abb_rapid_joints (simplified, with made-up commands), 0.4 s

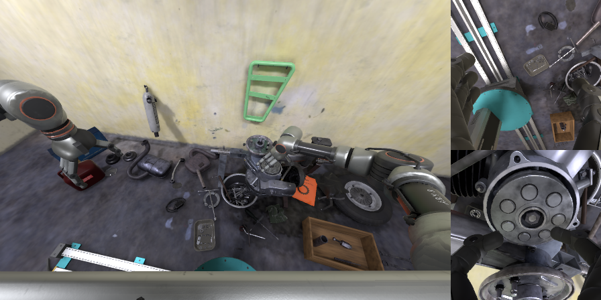R joints 64 38 -93 82 70 -61 -70, 653 -278 408, 12 10 -99, -49 87 3, 53, tips 0 -35 134, 23 101 131, 0 36 138, -23 101 130. L joints 108 81 -106 113 -86 91 0, 420 419 698, 0 0 -100, 84 -54 0, 116, tips 0 67 145, 23 -66 146, 0 -66 147, -23 -66 147. Torso joints 383. Base. Head 0 49. Camera 128 0 1110, 66 0 -75, 0 -100 0
T_ROB_R: MoveAbsJ [64.3,38.0,-92.7,82.2,70.2,-60.6,-70.5], v10, fine, tool0;
T_ROB_R: g_MoveTo 53.4;
T_ROB_R: Set_thumb [0.0,-35.0,133.6];
T_ROB_R: Set_index [23.0,100.7,130.8];
T_ROB_R: Set_middle [0.0,36.1,137.9];
T_ROB_R: Set_ring [-23.0,101.0,130.4];
T_ROB_L: MoveAbsJ [108.5,80.6,-105.5,113.1,-86.1,91.4,-0.5], v10, fine, tool0;
T_ROB_L: g_MoveTo 115.6;
T_ROB_L: Set_thumb [0.0,67.3,145.2];
T_ROB_L: Set_index [23.0,-65.7,146.5];
T_ROB_L: Set_middle [0.0,-66.0,146.8];
T_ROB_L: Set_ring [-23.0,-65.8,146.7];
Set_torso [382.5];
Set_base [0.0,0.0,0.0];
Set_head [-0.1,48.7];

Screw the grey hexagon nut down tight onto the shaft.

T_ROB_R: MoveAbsJ [60.7,45.0,-90.7,87.2,66.9,-46.6,-81.5], v80, fine, tool0;
T_ROB_R: g_MoveTo 67.1;
T_ROB_R: Set_thumb [0.0,-43.2,142.5];
T_ROB_R: Set_index [23.0,102.4,129.0];
T_ROB_R: Set_middle [0.0,42.1,144.5];
T_ROB_R: Set_ring [-23.0,102.4,129.7];
T_ROB_L: g_MoveTo 115.7;
T_ROB_L: Set_thumb [0.0,67.4,145.1];
T_ROB_L: Set_index [23.0,-66.1,146.4];
T_ROB_L: Set_ring [-23.0,-66.1,146.6];
